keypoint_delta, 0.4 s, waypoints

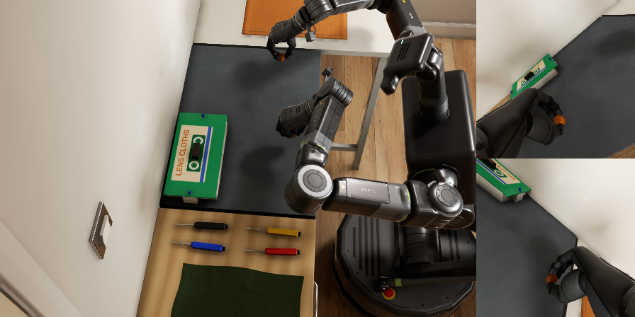R 93 1337 1277, 1 100 0, -100 1 10, 12, tips 15 31 124, 24 58 126, 6 59 125, -10 41 56, -21 40 51. L 112 1337 968, 0 100 0, 100 0 -10, 12, tips 15 -32 124, 24 -60 125, 6 -58 125, -10 -41 57, -22 -41 52. Base. Camera 1399, -3 84 55, 100 4 0

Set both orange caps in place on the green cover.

R442474446487501502511501500t502510497i499495498m501497499r499501499l500501500 L431475454486500504510499502t502489497i499506498m500504498r500499499l500499499 B500500500
